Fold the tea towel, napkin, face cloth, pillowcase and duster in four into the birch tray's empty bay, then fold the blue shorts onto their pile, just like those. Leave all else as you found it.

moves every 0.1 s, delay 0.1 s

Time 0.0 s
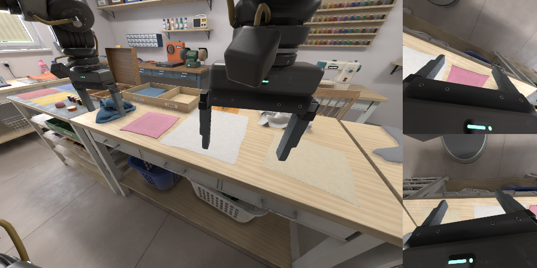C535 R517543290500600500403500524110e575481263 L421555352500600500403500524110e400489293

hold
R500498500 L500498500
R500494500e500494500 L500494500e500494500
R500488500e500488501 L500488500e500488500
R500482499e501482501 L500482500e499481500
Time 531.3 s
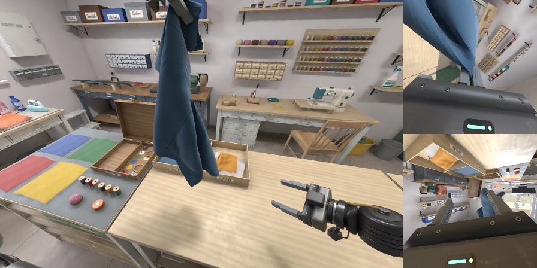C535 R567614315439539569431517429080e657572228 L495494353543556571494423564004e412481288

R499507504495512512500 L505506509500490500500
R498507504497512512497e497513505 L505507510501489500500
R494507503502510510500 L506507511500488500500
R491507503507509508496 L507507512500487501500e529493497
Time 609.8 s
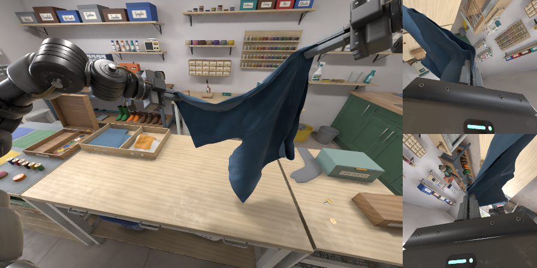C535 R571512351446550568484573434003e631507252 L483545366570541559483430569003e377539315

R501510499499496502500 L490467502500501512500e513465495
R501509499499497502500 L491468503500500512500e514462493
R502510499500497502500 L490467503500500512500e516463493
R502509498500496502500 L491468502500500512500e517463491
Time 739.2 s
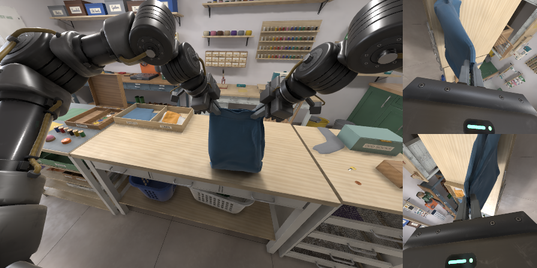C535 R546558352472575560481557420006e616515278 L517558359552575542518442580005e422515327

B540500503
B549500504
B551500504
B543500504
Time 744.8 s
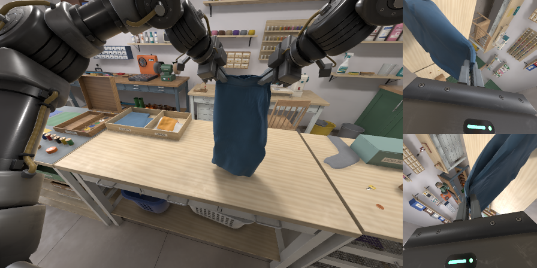C535 R552533367477561576483574435006e612508276 L523533374556561556516426565005e427508323

hold
hold
hold
hold
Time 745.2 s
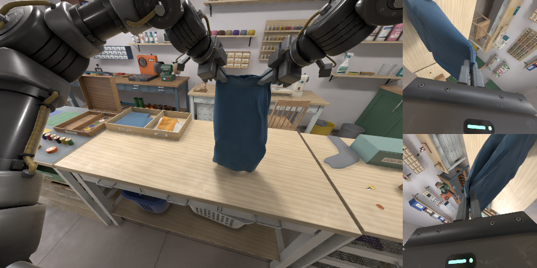C535 R552533367477561576483574435006e612508276 L523533374556561556516426565005e427508323

hold
hold
hold
hold
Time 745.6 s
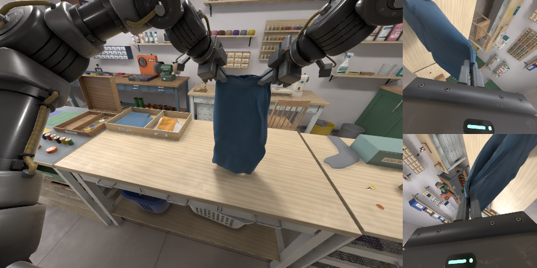C535 R552533367477561576483574435006e612508276 L523533374556561556516426565005e427508323

hold
hold
hold
hold
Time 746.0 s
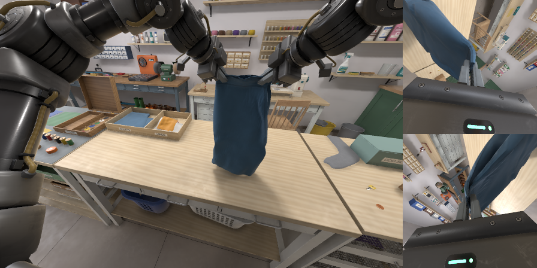C535 R552533367477561576483574435006e612508276 L523533374556561556516426565005e427508323

hold
hold
hold
hold
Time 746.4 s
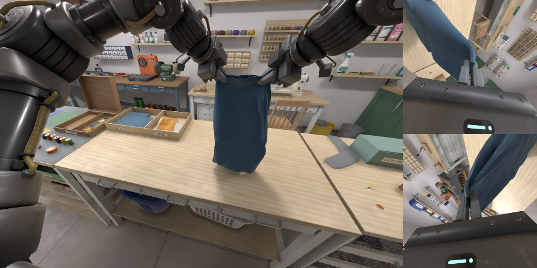C535 R552533367477561576483574435006e612508276 L523533374556561556516426565005e427508323

hold
hold
hold
hold
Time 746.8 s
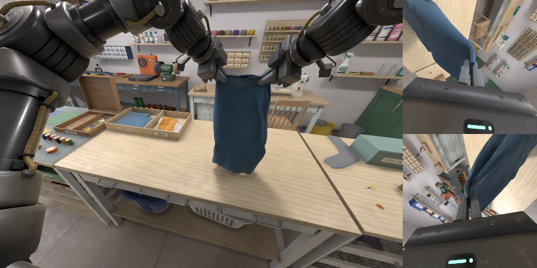C535 R552533367477561576483574435006e612508276 L523533374556561556516426565005e427508323

hold
hold
hold
hold
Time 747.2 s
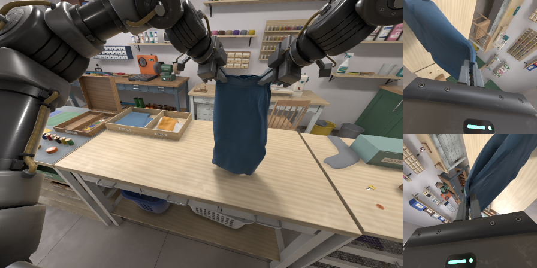C535 R552533367477561576483574435006e612508276 L523533374556561556516426565005e427508323

hold
hold
hold
hold
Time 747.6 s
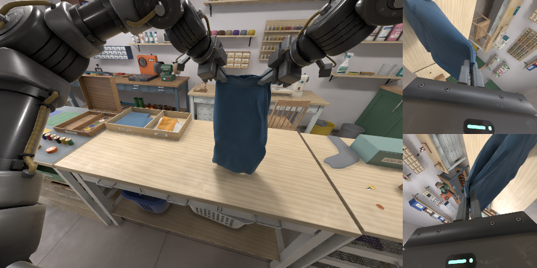C535 R552533367477561576483574435006e612508276 L523533374556561556516426565005e427508323

hold
hold
hold
hold
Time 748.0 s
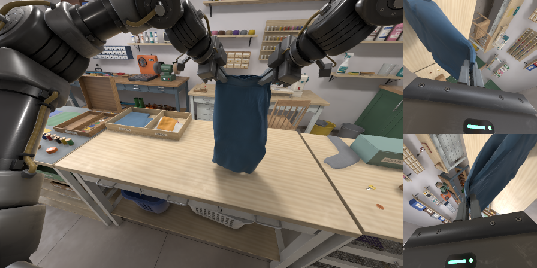C535 R552533367477561576483574435006e612508276 L523533374556561556516426565005e427508323

R499506497499500500500e500499499 L500507496498500501500
R498514493497500500500 L499514493497500501500
R498518491495500501500 L498519491496500501500e497503502
R499518491495500501500 L497518492495500501500
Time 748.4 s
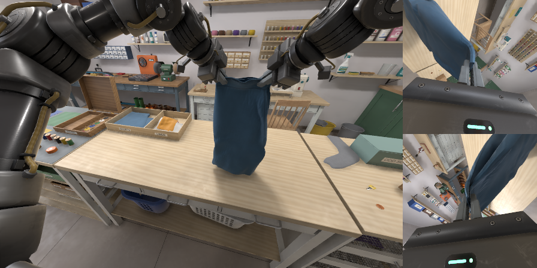C535 R551536365477563574483572433006e612508276 L523536372555563554517428567005e427509324

R498518492495500501500 L498518492495500501500
R498519491495500501500 L498518491495500501500
R497517488495500501500 L497516488496500501500
R497514485496500501500 L496514485496500501500
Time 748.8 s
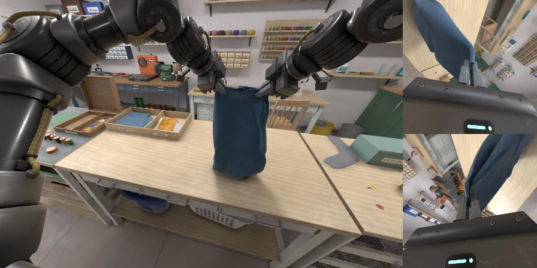C535 R551543362476567570482568429006e613510277 L522543370555567550517432571005e426511325

R496513483496500501500 L496513483496500501500
R496513483497500501500 L496513483496500501500
R496513484496500501500 L496513484496501501500
R497513485496500501500 L496513484496501501500
